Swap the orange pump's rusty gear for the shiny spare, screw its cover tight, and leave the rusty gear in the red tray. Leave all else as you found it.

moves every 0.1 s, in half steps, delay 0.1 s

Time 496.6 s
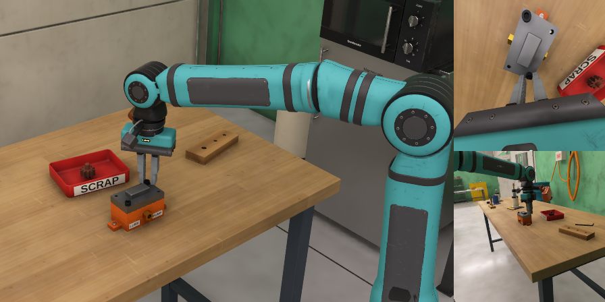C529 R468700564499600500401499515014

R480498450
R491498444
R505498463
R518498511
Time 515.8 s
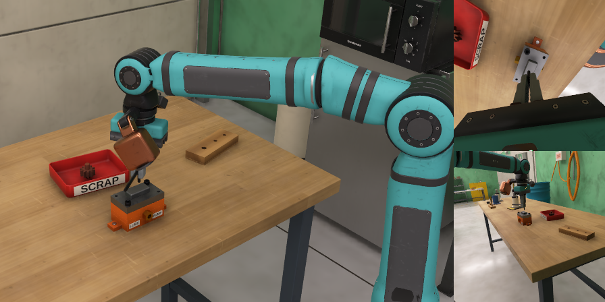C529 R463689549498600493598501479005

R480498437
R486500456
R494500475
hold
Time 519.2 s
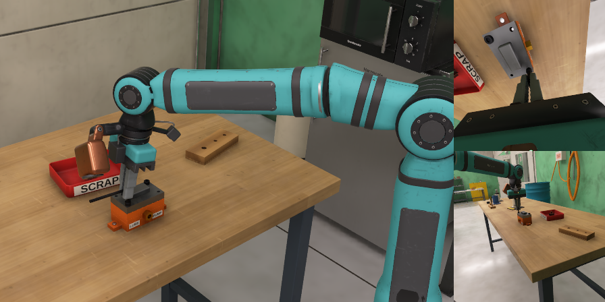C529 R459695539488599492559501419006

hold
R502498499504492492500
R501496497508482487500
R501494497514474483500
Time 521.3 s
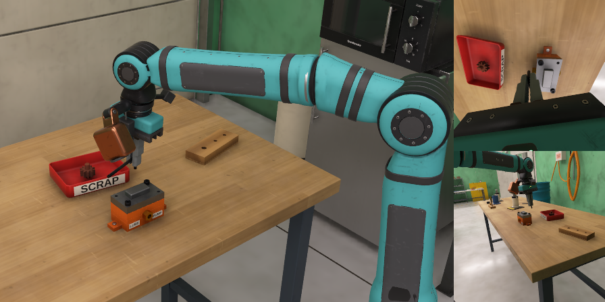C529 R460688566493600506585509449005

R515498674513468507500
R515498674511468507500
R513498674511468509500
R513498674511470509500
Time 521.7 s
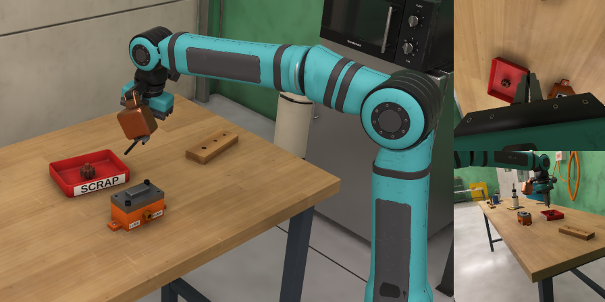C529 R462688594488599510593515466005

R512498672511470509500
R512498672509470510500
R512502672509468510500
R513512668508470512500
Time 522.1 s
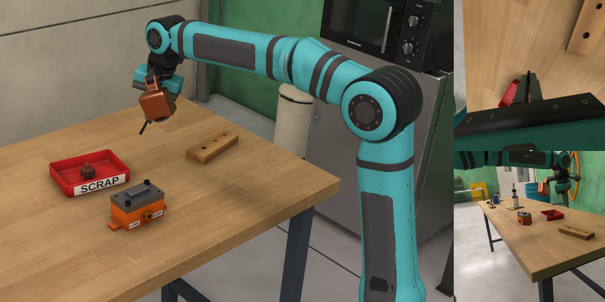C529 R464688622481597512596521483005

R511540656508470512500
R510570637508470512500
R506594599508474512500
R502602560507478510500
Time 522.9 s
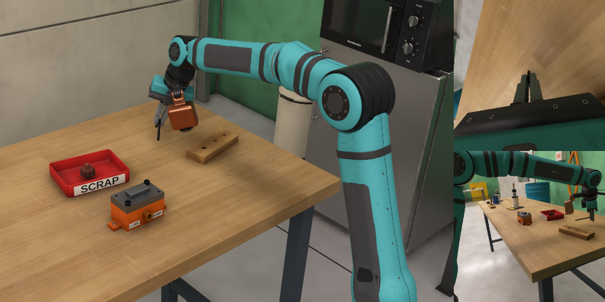C529 R466709652466593512594533509005

R499514498501500502500
hold
R501500497
R501500497
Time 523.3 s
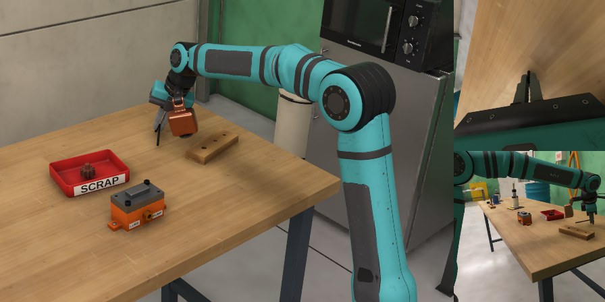C529 R466712652465593513593534509005

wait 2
R506500498500500500535
R508502498
R516504499
R520500498499500496500
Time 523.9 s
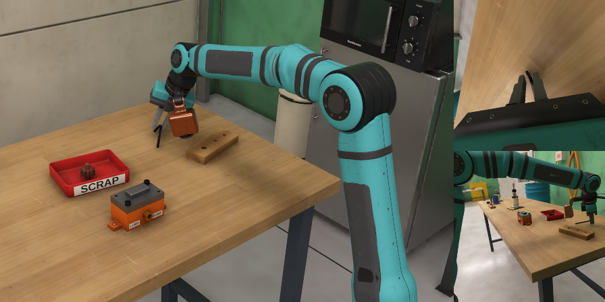C529 R466712652465593513593535509026

R520478498496498487500
R517448495492498473500
R513412496489496464500
R513386494487496458500
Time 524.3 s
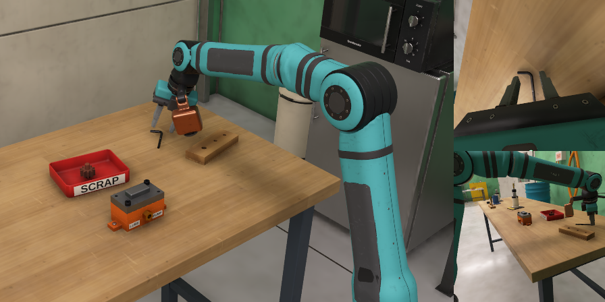C529 R469710652470595511595530509040

R513376494484498457500
R510378493485498459500
R506400494490500468500
R505422496
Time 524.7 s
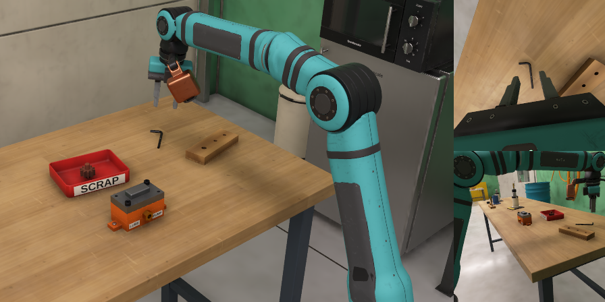C529 R471692652492600502599508509040

R503444497
R503460497499500498500
R501476497
hold
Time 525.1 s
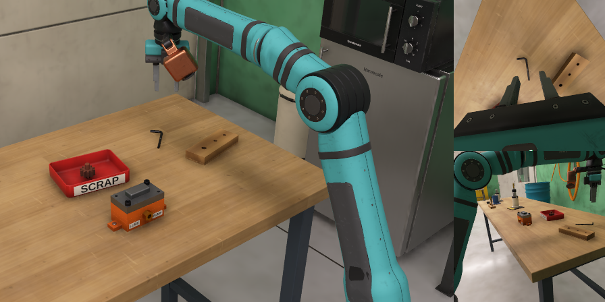C529 R471682651500600500600500509040

hold
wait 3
R501496496
R500496494
hold
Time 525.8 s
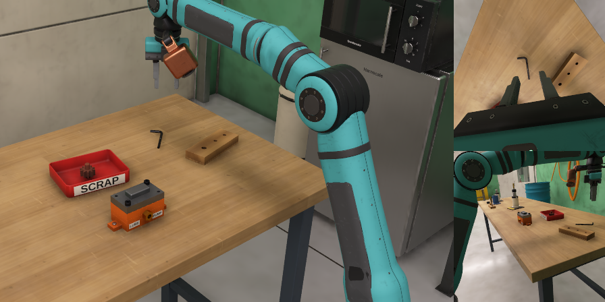C529 R471681652500600500600500509040

hold
hold
hold
hold
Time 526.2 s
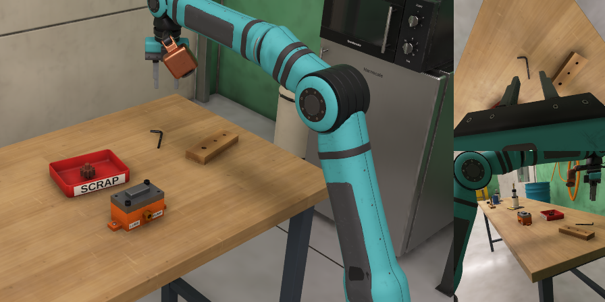C529 R471681651500600500600500509040

hold
hold
hold
hold
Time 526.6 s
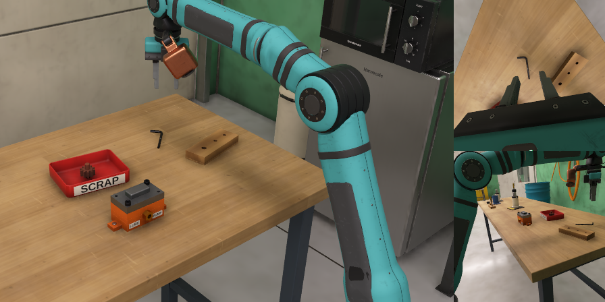C529 R471681651500600500600500509040

done
